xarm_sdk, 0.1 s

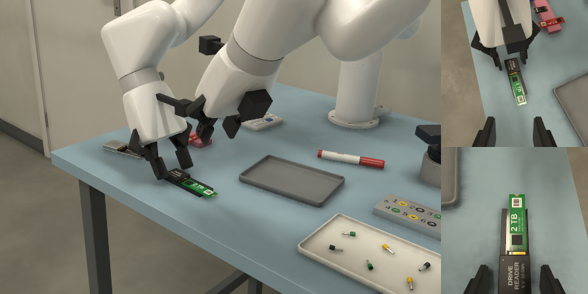R 535 -54 30, -33 41 -85, 78 63 0, 54. L 467 79 157, 21 -49 -85, -92 -40 0, 40. Camera 569 772 433, -14 -90 -41, -99 14 3
right.set_servo_cartesian([535.0, -53.5, 30.2, -179.8, -31.8, 129.1])
right.set_gripper_position(516)
left.set_servo_cartesian([467.2, 79.3, 157.3, -179.8, -32.0, -66.7])
left.set_gripper_position(385)

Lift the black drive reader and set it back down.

right.set_servo_cartesian([534.9, -53.2, 30.1, -179.9, -31.8, 129.0])
right.set_gripper_position(134)
left.set_servo_cartesian([467.2, 79.2, 157.4, -179.8, -32.0, -66.7])
